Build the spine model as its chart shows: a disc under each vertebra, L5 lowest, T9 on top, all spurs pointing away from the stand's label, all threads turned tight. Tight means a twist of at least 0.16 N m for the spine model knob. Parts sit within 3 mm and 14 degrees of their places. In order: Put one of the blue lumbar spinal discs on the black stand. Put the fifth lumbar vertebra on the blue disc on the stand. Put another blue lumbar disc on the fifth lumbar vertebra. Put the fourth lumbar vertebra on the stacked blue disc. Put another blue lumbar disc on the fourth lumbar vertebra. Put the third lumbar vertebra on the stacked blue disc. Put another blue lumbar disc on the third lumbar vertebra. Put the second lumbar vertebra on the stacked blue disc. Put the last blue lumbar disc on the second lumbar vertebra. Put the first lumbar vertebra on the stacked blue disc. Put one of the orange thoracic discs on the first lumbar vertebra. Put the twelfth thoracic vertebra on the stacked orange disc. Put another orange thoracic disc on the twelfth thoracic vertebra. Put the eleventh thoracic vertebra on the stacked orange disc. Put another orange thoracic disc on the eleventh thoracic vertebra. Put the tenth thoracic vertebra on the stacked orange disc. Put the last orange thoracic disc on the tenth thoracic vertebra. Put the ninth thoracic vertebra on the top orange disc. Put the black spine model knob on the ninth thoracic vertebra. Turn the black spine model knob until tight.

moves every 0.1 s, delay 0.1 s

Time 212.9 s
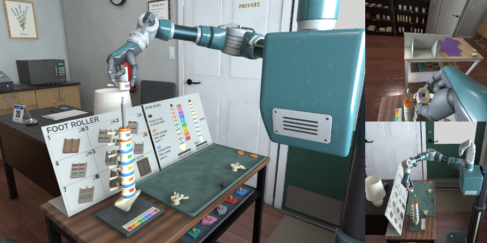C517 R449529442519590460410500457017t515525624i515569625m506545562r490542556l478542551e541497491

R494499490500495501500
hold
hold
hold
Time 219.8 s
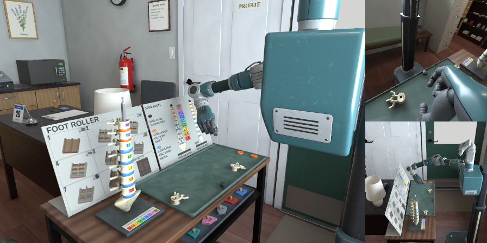C517 R536597522543590495492499400022t517521606i517573608m506544574r490540566l478539560e575528505

R552533532501474500500e509510499
R553532532501474500500e510509500
R551531532502475499500e509510500
R547529530502478500500e510509499
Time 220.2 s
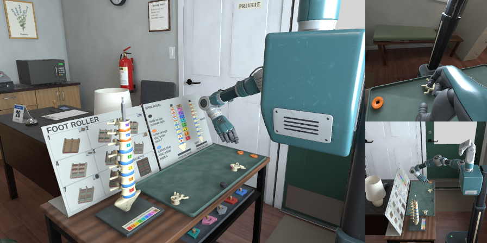C517 R558611536542590511527499404022t517521606i517573608m506544574r490540566l478539560e580532505

R541525525501480500500e509509499
R530518518501485500500e507507499
R519511511501490500500e503505500
R509505505
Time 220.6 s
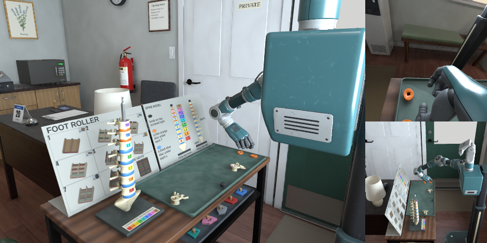C517 R573620545538590521550499413022t517521606i517573608m506544574r490540566l478539560e585535505

hold
hold
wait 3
R500498498
hold
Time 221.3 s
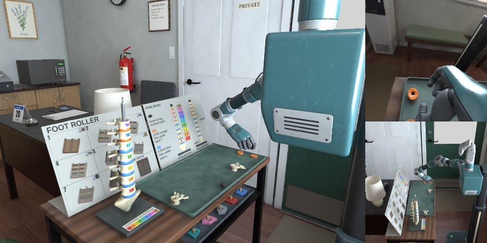C517 R575621546537590522552500415022t517521606i517573608m506544574r490540566l478539560e585535505

hold
hold
R506503500
R513508502500499500500
R520514504
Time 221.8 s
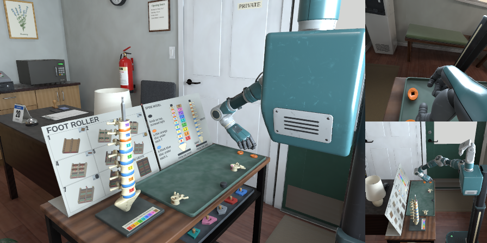C517 R576622547537590522552499415022t517521606i517573608m506544574r490540566l478539560e586536504

R523517505501499500500
R518521504501499500500
R509521501
R502518499
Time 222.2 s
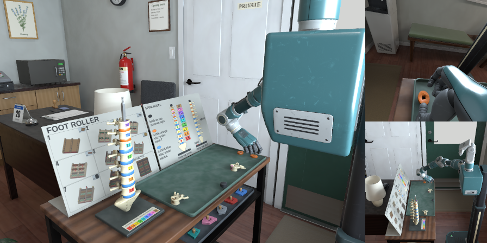C517 R584628549537590523553500415022t517521606i517573608m506544574r490540566l478539560e587539503

R500512498
R500506498
hold
hold
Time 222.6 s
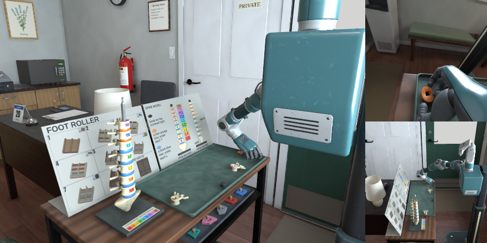C517 R584634549537590523553500415022t517521606i517573607m506544574r490540566l478539560e583544502

Rt500503500i500498500
Rt500505500i500495500
hold
Ri500496500
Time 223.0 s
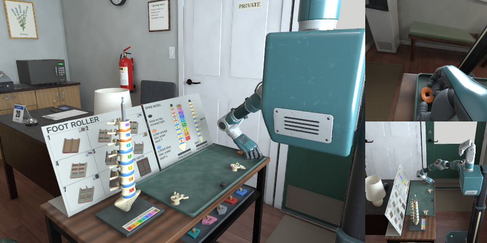C517 R584634549537590523553500415018t517523606i517570607m506544574r490540566l478539560e583544502

Rt499499500i500499500
Rt499501499i500497499m500500499r500500499l501500499
Rt500504498i501495498m500500497r500500497l501500497
Rt500505499
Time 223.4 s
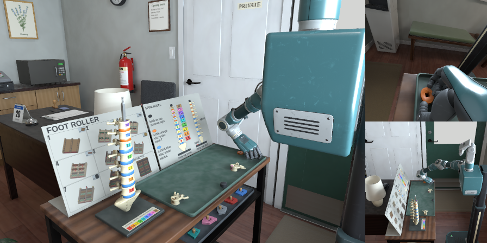C517 R584634549537590523553500415017t517524606i517568607m506544573r490540565l479539559e583544502

R501498498t501505499i501495499m500500497r500500497
R501492498m500500497r500500497l501501497
R500484498t500503499i500496499m500500497
R497471496500501500500t500502499i500497499m500500497r500500497
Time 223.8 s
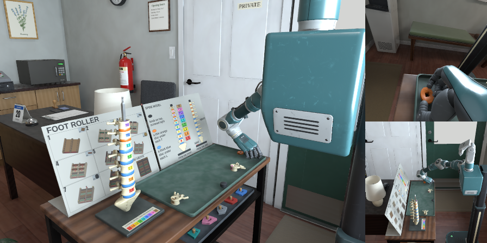C517 R584633549537590523554500416016t517525606i517568608m506544569r490540562l479539555e584543502

R491462492500505500500m500500497r500501498l500501498
R474463483500514500500e497483505
R455470474499523500500i501496499e479493500
R444475469499528500500t500503499i501495498m500501499r500501499e471500498
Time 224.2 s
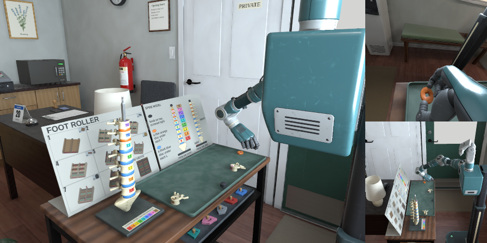C517 R574618543540590517538500407016t517525606i517568608m506544566r490541559l479541553e586534505

R443477467499529500500m500501498r500501498l500501499e474500497
R444478466499529500500t500504499i501494498m500501498
R445477466499529500500t500505499i501493498m500500498r499501498l500501498
R446475466500528500500t500505498
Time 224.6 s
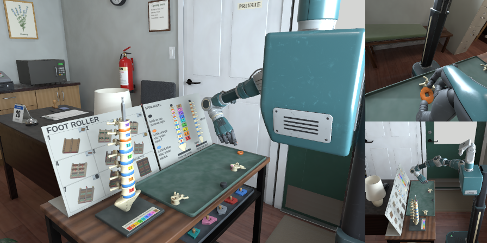C517 R553610532543590501503500400016t517525606i517568607m506545564r490542558l479542552e579534504

R447474465500526500500m500500499
R448472464499525500500r500501499e495493500
R450470463499523500500e497491501
R451468463500521500500e499490501
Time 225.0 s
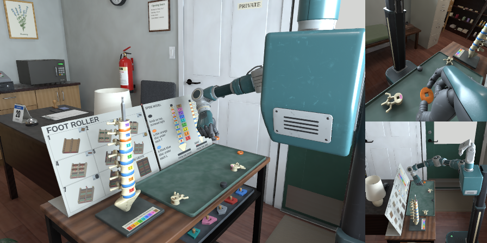C517 R530600519542590485467500405016t517525606i517568608m506545563r490542556l478542551e577532504

R453466462500520501500e497490503
R454464462500518501500
R456463461499516501500
R458462460499514500500
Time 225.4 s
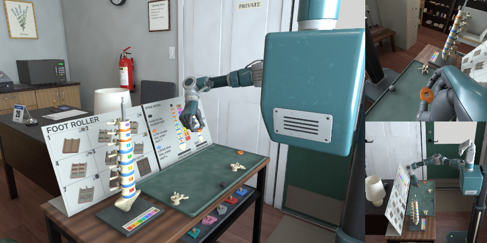C517 R510586504536590476444500417016t517525606i517568608m506545563r490543556l478542551e576527505

R459460460500512500500e488486499
R460459460500511500500e486484498
R460459460500511501500e484485497
R460459461500511501500t500504499i501494498e480484496
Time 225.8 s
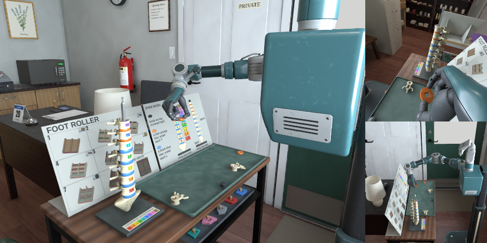C517 R493570489532590470431500428016t517525606i517568608m506545563r490543556l478542551e571522505

R461459461500511500500t500503499i501495498e478482494
R461459460499511500500t500504499e476483492
R461458460499511501500t500502499i500497498e474482491
R461461459500511500500m500500501r500500501l500499501e473481488
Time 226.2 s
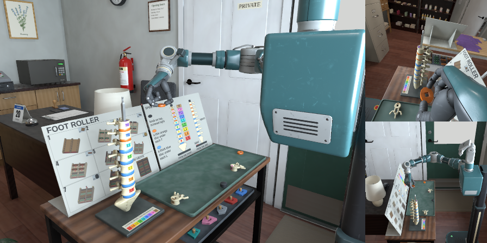C517 R475553474527590465421500439016t517525607i518568608m506545563r490543556l478542551e562514503

R462463459500511500500i500496499e472479486
R465468456500511500500t500503499i501495499l500500501e474481485
R469472455500510501500t500502499e476482485
R476481454500509501500i501496499m500500501e479484486
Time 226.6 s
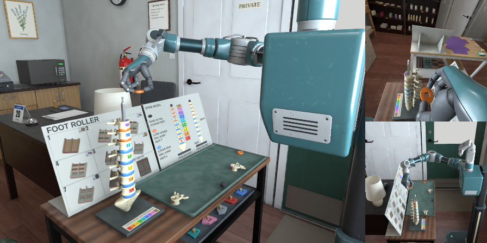C517 R457538455521590461411500454016t517525606i517568608m506545564r490543557l478541552e549504497

R481488456500508500500
R487494465500507500500t500503499i500495498
R492497476t500501499i500497498
R497499489500502501500r500499501l501499501
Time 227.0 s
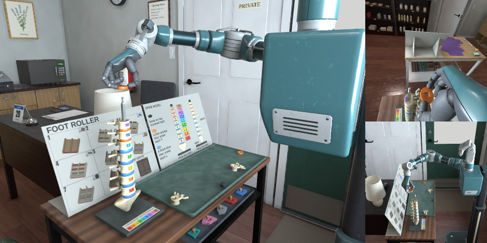C517 R450534442517590460408500462016t517525606i517568608m506545565r490543557l478542552e543500493

R500499495i500497499m500499501
hold
hold
R500500498
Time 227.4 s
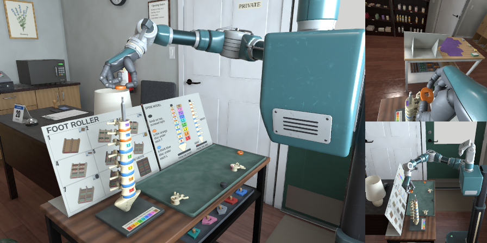C517 R450534441516590459407500462016t517525606i517568608m506544566r490542558l479541553e543500493

hold
R500501498
hold
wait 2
R504500491500501500500
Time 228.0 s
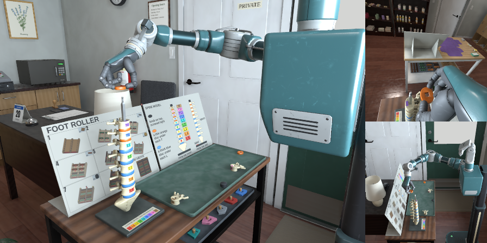C517 R450534441516590459407500462016t517525606i517568608m506544566r490542558l479541553e543500493

R508501483500502500500
R510501478500503500500
R509502478500503500500
R506504485
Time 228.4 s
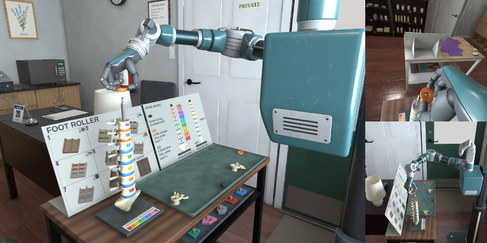C517 R453535433515590459406499465016t517525606i517568608m506544566r490542558l479541553e544498493

R503506493
R501509498e499501500
R500512499
R500513498
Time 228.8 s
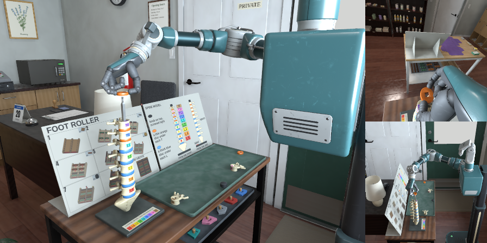C517 R453538432515590459406500466016t517525606i517568608m506544566r490542558l479541553e545498493

R501514498
R500515498
R500518499
R500524498
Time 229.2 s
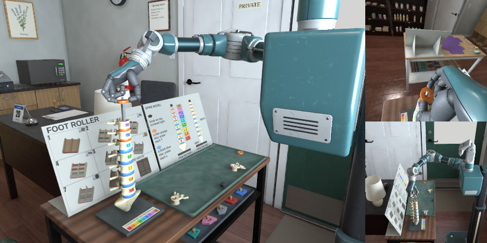C517 R453545432514590458406499466016t518525606i517568608m506544566r490542558l479541553e544502494

R501529499
R501524499r500500501l500500501
R501516499m500500501
R500507498t500502499i501495498
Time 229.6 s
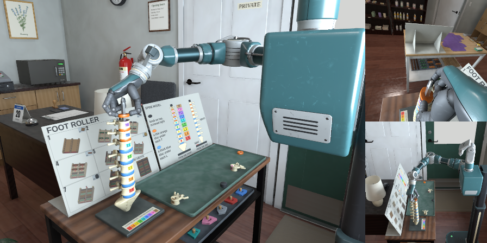C517 R454554432515590458406499466016t518525606i517569608m506544566r490542559l478541553e544507495

R500503498t500501500i501496499e499498499
Re499497499
Rt499501500
Ri500497499
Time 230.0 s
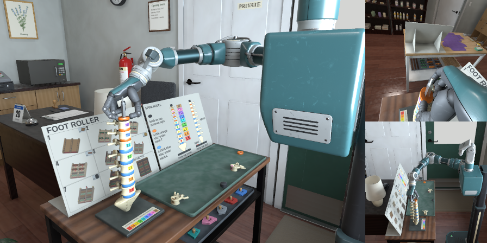C517 R453555432515590459406499466016t518525607i517568608m506544567r490542559l478541554e544507494

R501499499t500501500i500499500
Rt500499500i500501500
R501498499i500501500
R500497499t500498500i500502500
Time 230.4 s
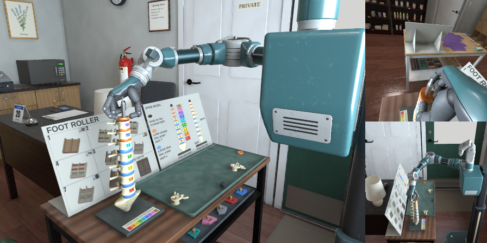C517 R454555432515590459406499466018t517524607i517570608m506544567r490542559l478541554e544507494

R499493501t500497500i500502500
R498489503t499494500i499506500m500500501r500500501l500500501
R498486505m500500504r500498503l500500502
R498486505t499496500m500500506r500498503
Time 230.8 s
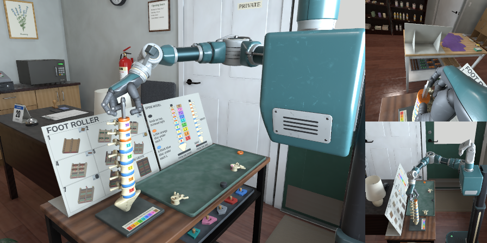C517 R453551434515590458406499466025t517519607i517575608m506544568r490541560l478541555e544505494

R499491502r500498503
R500496499m500500504r500500502l500500502
Rr500500502
Rr500500502
R500500499l500500501
